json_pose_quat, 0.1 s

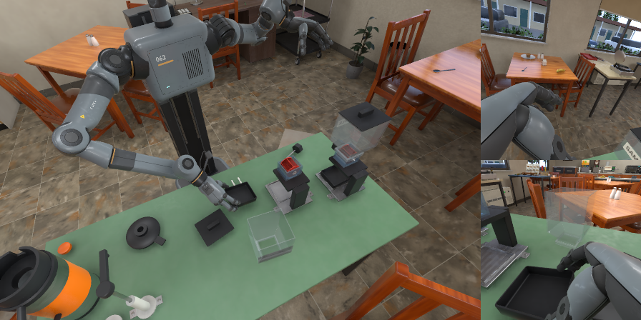R 528 -64 68, 6 56 -83, 99 -12 -1, 80, tips 17 -2 124, 27 90 125, 6 99 124, -14 42 56. L 386 447 450, 74 -8 -67, -12 -99 -1, 96, tips 17 13 122, 29 -106 123, 6 -107 125, -18 -107 121. Base. Camera 974 -253 840, -57 32 -76, 55 83 -7
{"right": {"position": [0.528, -0.064, 0.068], "rotation": [0.200, -0.716, -0.633, -0.216], "gripper": 0.080, "thumb": [0.017, -0.002, 0.124], "index": [0.027, 0.090, 0.125], "middle": [0.006, 0.099, 0.124], "ring": [-0.014, 0.042, 0.056]}, "left": {"position": [0.386, 0.447, 0.450], "rotation": [0.019, 0.913, -0.056, 0.404], "gripper": 0.096, "thumb": [0.017, 0.013, 0.122], "index": [0.029, -0.106, 0.123], "middle": [0.006, -0.107, 0.125], "ring": [-0.018, -0.107, 0.121]}, "base": [0.000, 0.000, 0.000]}

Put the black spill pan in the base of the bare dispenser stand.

{"right": {"position": [0.555, -0.014, 0.064], "rotation": [0.198, -0.722, -0.626, -0.218], "gripper": 0.065, "thumb": [0.018, 0.013, 0.125], "index": [0.028, 0.087, 0.125], "middle": [0.006, 0.086, 0.124], "ring": [-0.013, 0.042, 0.057]}}
